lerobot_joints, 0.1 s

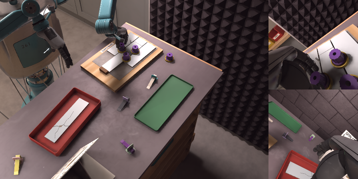R joints 129 18 -79 96 -99 98 -103, 508 -27 250, 0 0 -100, 100 0 0, 96, tips 15 -12 123, 21 106 124, 4 106 125. L joints 132 37 -125 99 101 -108 162, 488 314 70, 0 0 -100, 35 -94 0, 32, tips 15 -23 124, 24 -70 125, 6 -71 126. Torso joints 224. Base. Camera 1367 -392 1130, -46 41 -79, 69 72 -3
{"right_j1.pos": 128.7, "right_j2.pos": 17.5, "right_j3.pos": -79.4, "right_j4.pos": 95.8, "right_j5.pos": -98.7, "right_j6.pos": 98.4, "right_j7.pos": -103.3, "right_grip.pos": 100, "right_thumb_x.pos": 15.0, "right_thumb_y.pos": -12.0, "right_thumb_z.pos": 123.1, "right_index_x.pos": 21.2, "right_index_y.pos": 105.6, "right_index_z.pos": 124.3, "right_middle_x.pos": 4.0, "right_middle_y.pos": 106.3, "right_middle_z.pos": 125.3, "left_j1.pos": 132.3, "left_j2.pos": 37.0, "left_j3.pos": -124.7, "left_j4.pos": 98.9, "left_j5.pos": 100.9, "left_j6.pos": -107.9, "left_j7.pos": 161.6, "left_grip.pos": 33, "left_thumb_x.pos": 15.0, "left_thumb_y.pos": -23.3, "left_thumb_z.pos": 124.0, "left_index_x.pos": 23.8, "left_index_y.pos": -70.1, "left_index_z.pos": 125.4, "left_middle_x.pos": 6.0, "left_middle_y.pos": -70.6, "left_middle_z.pos": 125.6, "t1.pos": 223.8, "forward.pos": 0.0, "left.pos": 0.0, "turn_left.pos": 0.0}

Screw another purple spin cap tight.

{"right_j1.pos": 128.7, "right_j2.pos": 17.5, "right_j3.pos": -79.4, "right_j4.pos": 95.8, "right_j5.pos": -98.7, "right_j6.pos": 98.4, "right_j7.pos": -103.2, "right_grip.pos": 100, "right_thumb_x.pos": 15.0, "right_thumb_y.pos": -12.0, "right_thumb_z.pos": 123.1, "right_index_x.pos": 21.2, "right_index_y.pos": 105.6, "right_index_z.pos": 124.3, "right_middle_x.pos": 4.0, "right_middle_y.pos": 106.3, "right_middle_z.pos": 125.3, "left_j1.pos": 132.3, "left_j2.pos": 37.0, "left_j3.pos": -124.7, "left_j4.pos": 99.1, "left_j5.pos": 100.8, "left_j6.pos": -107.8, "left_j7.pos": 161.4, "left_grip.pos": 27, "left_thumb_x.pos": 15.0, "left_thumb_y.pos": -27.3, "left_thumb_z.pos": 125.0, "left_index_x.pos": 23.8, "left_index_y.pos": -65.1, "left_index_z.pos": 125.4, "left_middle_x.pos": 6.0, "left_middle_y.pos": -64.6, "left_middle_z.pos": 125.6, "t1.pos": 223.9, "forward.pos": 0.1, "left.pos": 0.0, "turn_left.pos": 0.0}
